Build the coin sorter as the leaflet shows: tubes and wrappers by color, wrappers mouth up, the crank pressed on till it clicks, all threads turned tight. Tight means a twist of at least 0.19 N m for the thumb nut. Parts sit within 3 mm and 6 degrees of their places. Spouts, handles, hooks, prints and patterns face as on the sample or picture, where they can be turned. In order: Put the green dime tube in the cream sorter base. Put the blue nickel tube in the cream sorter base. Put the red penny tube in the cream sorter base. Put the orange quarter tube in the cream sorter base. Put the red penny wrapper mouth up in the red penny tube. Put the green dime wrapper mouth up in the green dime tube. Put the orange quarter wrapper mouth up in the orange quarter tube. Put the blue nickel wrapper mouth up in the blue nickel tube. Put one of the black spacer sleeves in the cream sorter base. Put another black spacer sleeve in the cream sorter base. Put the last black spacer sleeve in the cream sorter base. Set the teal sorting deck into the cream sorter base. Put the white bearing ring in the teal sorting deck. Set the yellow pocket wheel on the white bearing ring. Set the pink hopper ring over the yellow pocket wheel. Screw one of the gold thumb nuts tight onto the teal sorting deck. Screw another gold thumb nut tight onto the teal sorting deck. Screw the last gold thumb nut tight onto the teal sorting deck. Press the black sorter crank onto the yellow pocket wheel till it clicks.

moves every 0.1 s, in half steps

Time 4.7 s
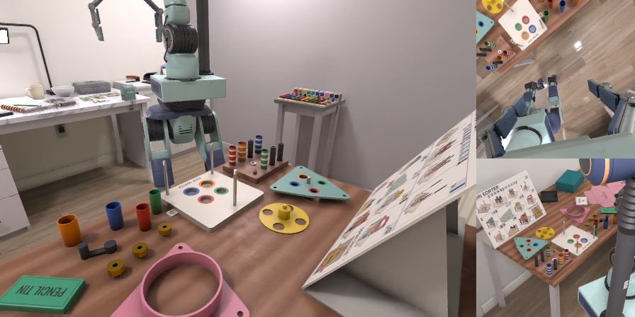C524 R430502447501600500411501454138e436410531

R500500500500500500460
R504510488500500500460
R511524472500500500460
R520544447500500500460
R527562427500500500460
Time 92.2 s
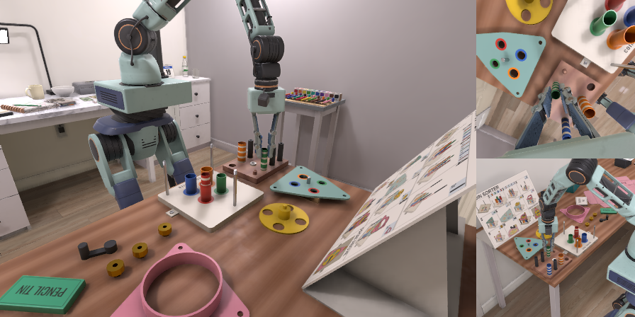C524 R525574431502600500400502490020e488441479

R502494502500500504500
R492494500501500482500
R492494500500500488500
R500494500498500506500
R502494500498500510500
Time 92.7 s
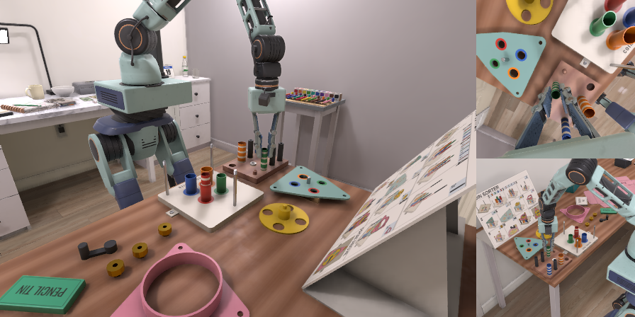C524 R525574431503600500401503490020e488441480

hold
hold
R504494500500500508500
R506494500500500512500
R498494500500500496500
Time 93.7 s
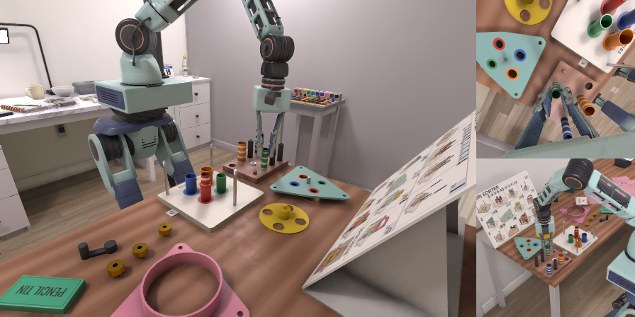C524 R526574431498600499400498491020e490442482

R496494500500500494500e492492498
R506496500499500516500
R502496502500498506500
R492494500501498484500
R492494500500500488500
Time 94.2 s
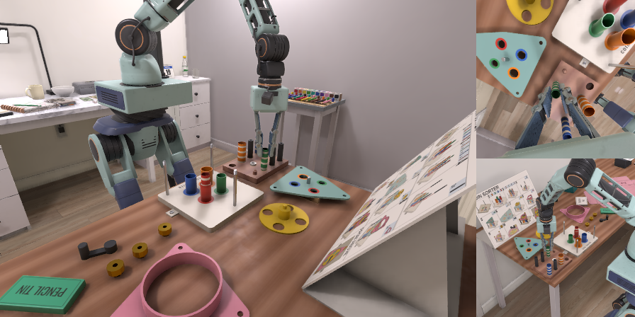C524 R525573431503600500401503490020e488440480

R498494500500500506500
R502494500498500510500
hold
hold
R504494500500500508500
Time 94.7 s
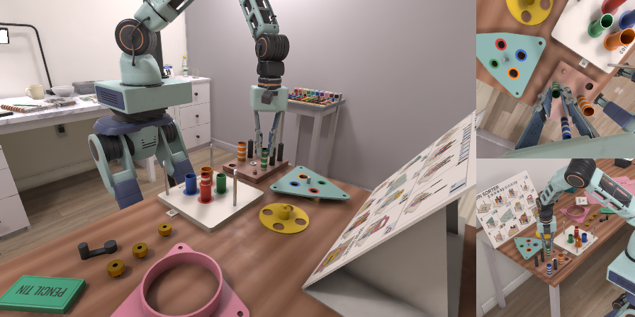C524 R525573431500600499400500490019e489442482

R506494500500500512500
R498496500500500494500
R488494500503500478500
R496496500502500496500
R508494502499500518500
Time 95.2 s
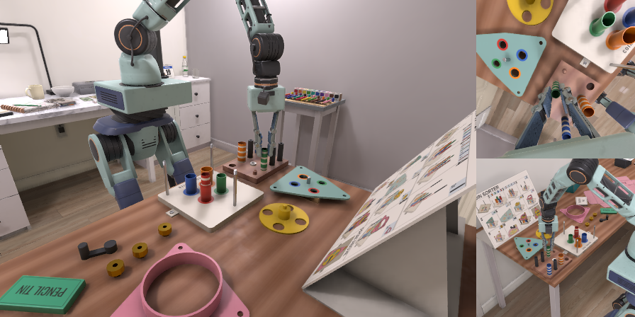C524 R525573431503600501401503490020e488440480

R502496502498500506500
R490496500501500484500
R496496500500500494500
R508494500499500516500
R502494502500500506500
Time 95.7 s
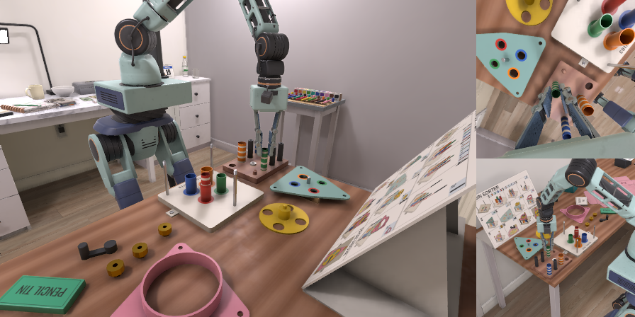C524 R525573431500600500400500490020e489442482

R490494500501500484500
R490494500500500488500
R500494500500500506500
R502494500500500510500
hold
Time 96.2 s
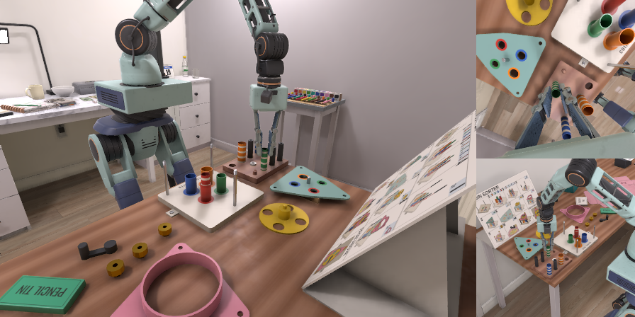C524 R525573431500600500400500491020e488441481

hold
R504496500500500508500
R508494500500500512500
R498494500500498496500
R488494500501498478500
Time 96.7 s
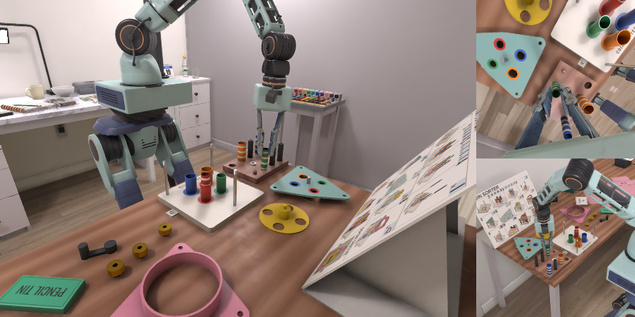C524 R526572431498600500401498490020e489442482

R496494500500500494500
R508494502499500518500
R502494502498500506500
R490494500501500484500
R496494500500500494500
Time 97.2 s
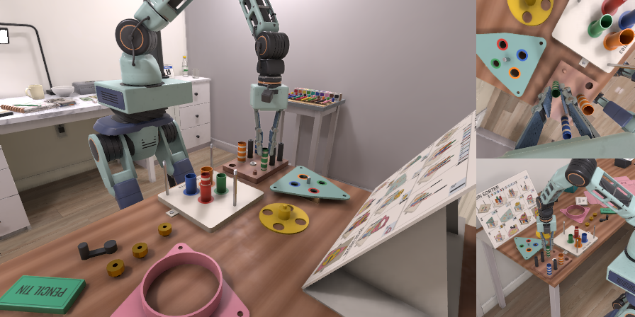C524 R525572431503600500401503490020e487439480

R508494500499500516500
R502494500500500504500
R490494500501500482500
R492494500500500488500
R500494500500500506500
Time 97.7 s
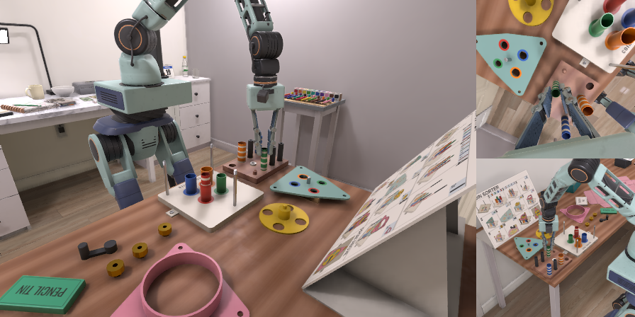C524 R525572431505600500401505490020e486438479

R504494500500500510500
hold
hold
R500496500
R500498500500500500506
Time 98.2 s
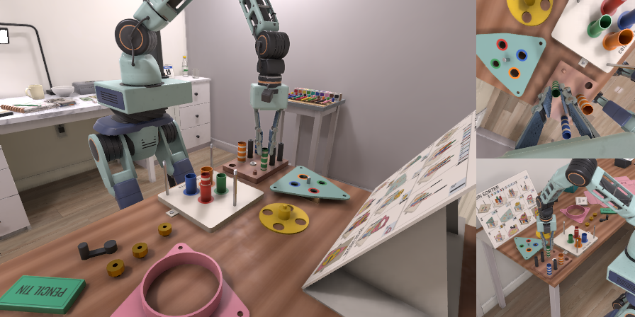C524 R525572431500600500400500490019e488440481

hold
hold
hold
R498504500
R498514500
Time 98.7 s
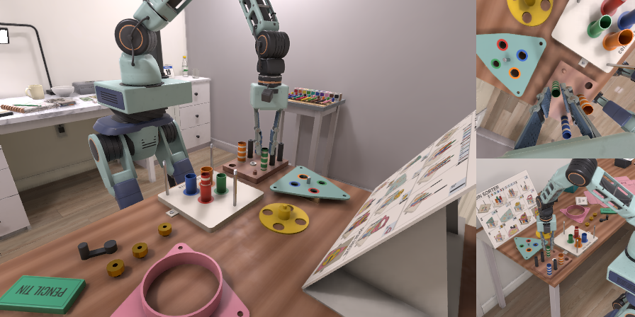C524 R525572431500600500400500490026e488440481

R498524500
R500518500
Re508506504
R500500500
R500502502500500500492
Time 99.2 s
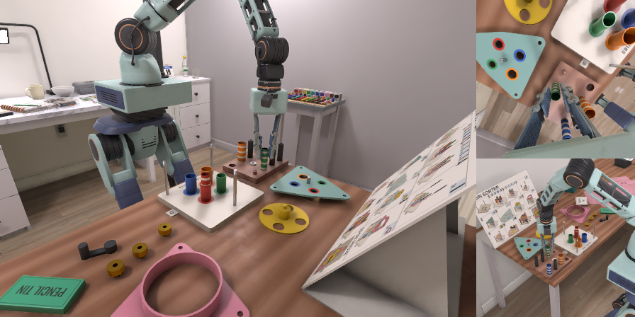C524 R525575431500600500400500490026e490442480

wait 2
R498498500
hold
R498494500
R498492500
R498490500
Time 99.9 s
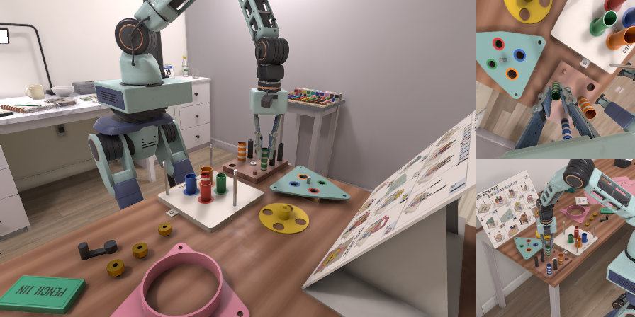C524 R525575431500600500400500490020e490442480

hold
R498490500500500500497
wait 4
R504490500500500508500
R506490500500500512500
R498492500500500496500
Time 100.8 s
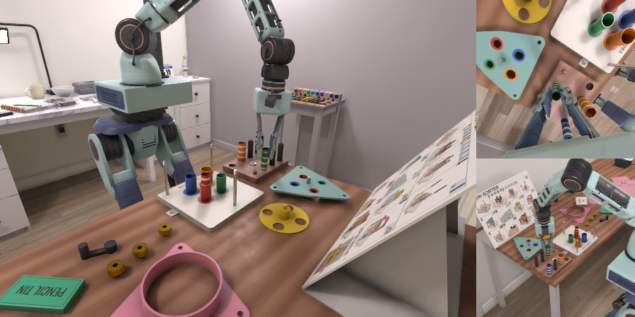C524 R526575431496600500401496490020e492445482

R490490500501500480500
R496492500500500496500
R506492500499500516500
R502492500500500504500
R492492500501500484500
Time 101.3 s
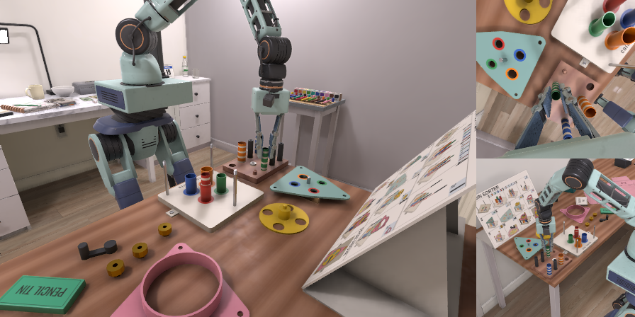C524 R525575431501600500400501491020e490443481

R496492500500500496500
R506492500499500516500
R502494500500500504500
R490492500501500482500
R492492500500500488500
